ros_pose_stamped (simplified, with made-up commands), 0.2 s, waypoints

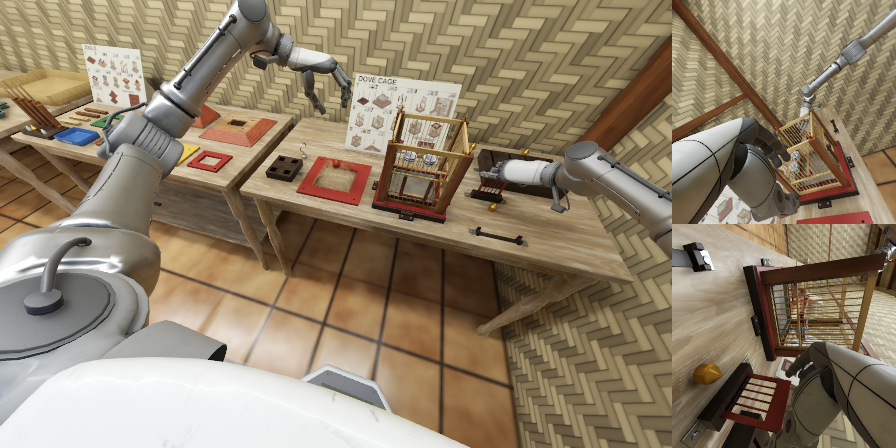R 885 -316 98, 76 1 -65, 2 100 5, 61, tips 10 -1 134, 16 104 136, 6 47 80, -11 43 71. L 727 228 327, 12 -32 -94, -33 88 -34, 44, tips 14 -20 134, 25 -81 136, 6 -81 135, -11 -82 131. Base. Camera 130 24 585, 61 20 -77, 31 -95 0
right_pose: {position: {x: 0.8850, y: -0.3165, z: 0.0980}, orientation: {x: 0.020, y: 0.908, z: 0.017, w: 0.419}}
right_gripper: {position: 0.0609}
right_thumb: {thumb_x: 0.0101, thumb_y: -0.0014, thumb_z: 0.1337}
right_index: {index_x: 0.0161, index_y: 0.1043, index_z: 0.1359}
right_middle: {middle_x: 0.0064, middle_y: 0.0472, middle_z: 0.0803}
right_ring: {ring_x: -0.0110, ring_y: 0.0435, ring_z: 0.0714}
left_pose: {position: {x: 0.7268, y: 0.2276, z: 0.3272}, orientation: {x: -0.174, y: 0.969, z: -0.170, w: 0.032}}
left_gripper: {position: 0.0442}
left_thumb: {thumb_x: 0.0136, thumb_y: -0.0205, thumb_z: 0.1339}
left_index: {index_x: 0.0250, index_y: -0.0805, index_z: 0.1355}
left_middle: {middle_x: 0.0064, middle_y: -0.0811, middle_z: 0.1354}
left_ring: {ring_x: -0.0111, ring_y: -0.0817, ring_z: 0.1312}
base: {forward: 0.0000, left: 0.0000, turn_left: 0.000}

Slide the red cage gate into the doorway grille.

right_pose: {position: {x: 0.8850, y: -0.3164, z: 0.0979}, orientation: {x: 0.020, y: 0.908, z: 0.017, w: 0.419}}
right_gripper: {position: 0.0540}
right_thumb: {thumb_x: 0.0113, thumb_y: 0.0047, thumb_z: 0.1337}
right_index: {index_x: 0.0161, index_y: 0.1003, index_z: 0.1353}
right_middle: {middle_x: 0.0064, middle_y: 0.0474, middle_z: 0.0807}
right_ring: {ring_x: -0.0110, ring_y: 0.0429, ring_z: 0.0711}
left_pose: {position: {x: 0.7266, y: 0.2275, z: 0.3273}, orientation: {x: -0.174, y: 0.969, z: -0.171, w: 0.032}}
left_gripper: {position: 0.0446}
left_thumb: {thumb_x: 0.0138, thumb_y: -0.0210, thumb_z: 0.1340}
left_index: {index_x: 0.0250, index_y: -0.0804, index_z: 0.1355}
left_middle: {middle_x: 0.0064, middle_y: -0.0812, middle_z: 0.1355}
left_ring: {ring_x: -0.0111, ring_y: -0.0824, ring_z: 0.1311}
